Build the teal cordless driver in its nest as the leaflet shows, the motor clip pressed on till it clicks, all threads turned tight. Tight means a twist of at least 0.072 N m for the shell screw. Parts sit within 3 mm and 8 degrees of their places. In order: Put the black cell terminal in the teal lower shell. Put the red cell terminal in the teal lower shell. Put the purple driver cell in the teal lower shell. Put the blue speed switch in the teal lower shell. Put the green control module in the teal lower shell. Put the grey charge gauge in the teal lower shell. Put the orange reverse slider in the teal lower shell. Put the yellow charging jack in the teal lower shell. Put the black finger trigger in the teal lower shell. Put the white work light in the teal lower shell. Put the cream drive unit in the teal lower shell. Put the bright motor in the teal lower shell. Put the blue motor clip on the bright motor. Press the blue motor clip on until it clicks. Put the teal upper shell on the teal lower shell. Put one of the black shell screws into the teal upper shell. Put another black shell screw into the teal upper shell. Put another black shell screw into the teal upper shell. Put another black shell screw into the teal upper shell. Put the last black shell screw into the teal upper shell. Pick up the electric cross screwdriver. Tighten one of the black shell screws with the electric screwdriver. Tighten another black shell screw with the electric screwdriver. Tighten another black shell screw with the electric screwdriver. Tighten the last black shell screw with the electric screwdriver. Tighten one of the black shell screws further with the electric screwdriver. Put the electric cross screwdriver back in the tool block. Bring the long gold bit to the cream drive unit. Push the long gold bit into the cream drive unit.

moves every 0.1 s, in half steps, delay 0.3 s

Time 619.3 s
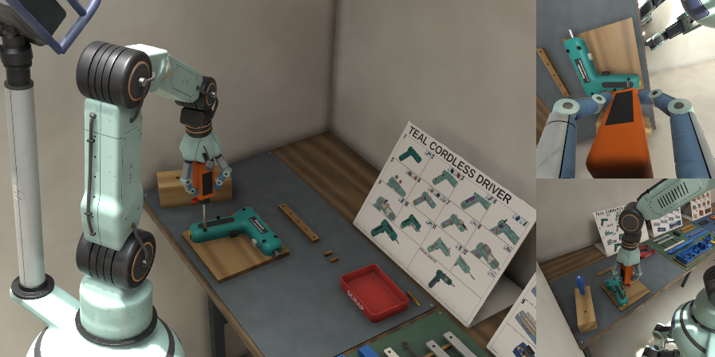C536 R464767608503600501402503522042t500470646i526512646m477517644e435656539

hold
hold
R500498500
hold
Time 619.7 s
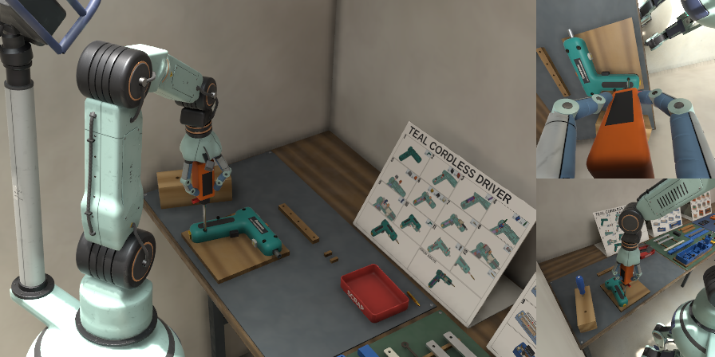C536 R463767608503600501402502522042t500470646i526512646m478517644e435656539

hold
hold
hold
hold
R501498502500488500500
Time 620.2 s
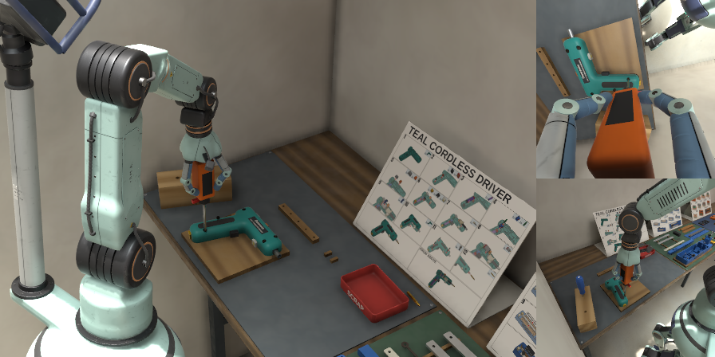C536 R463767608503600501402502521042t500470646i526512646m478517644e435656539

R501498502500478500500
R500496500500482500500
R500494500502492499500
R500494500502496499500
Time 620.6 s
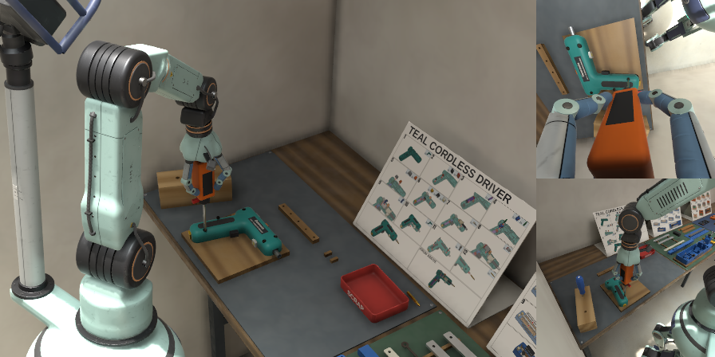C536 R464767608502600501401502516042t500470646i526512646m477517644e435656539

R500494500
R500494500
hold
hold
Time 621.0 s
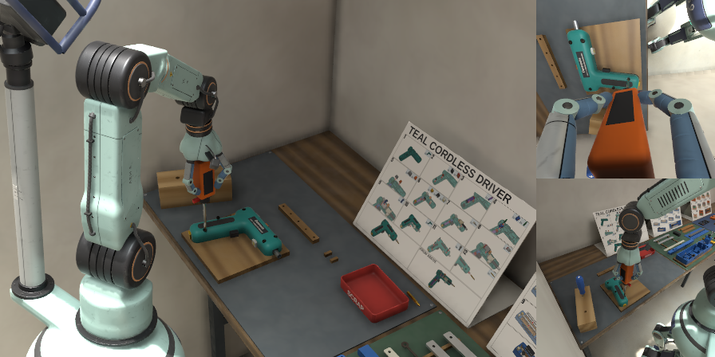C536 R464766608503600502400502509042t500470646i526512646m477517644e435656538

hold
R501492504
R504484511500502500500
R514482525500506500500
R521484539498508501500
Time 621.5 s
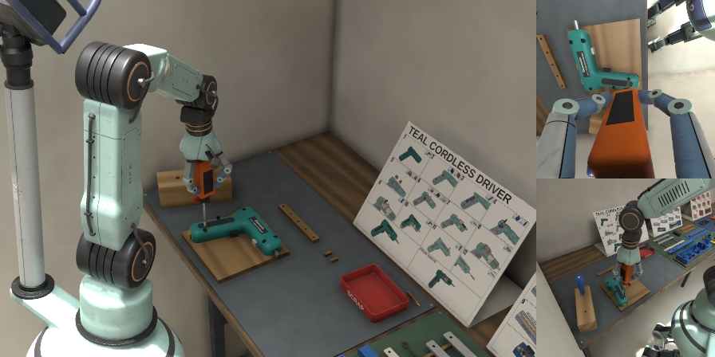C536 R464766608503600502400502509042t500470646i526512646m477517644e434656538

R523486545498508501500
R522490541500508500500
R517496528502506499500
R511500517502504499500
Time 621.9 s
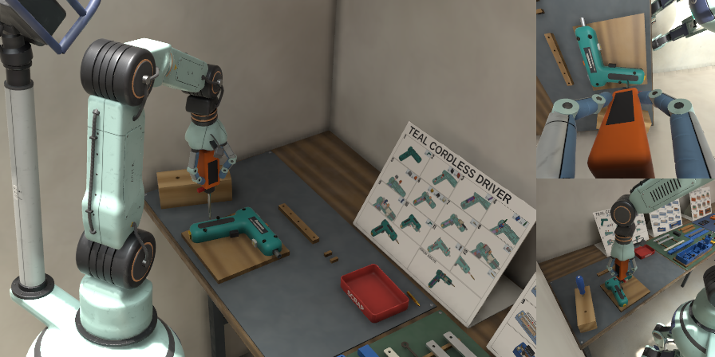C536 R467762614502600501401502513042t500470646i526512646m477517644e436657542

hold
R501498502
hold
hold
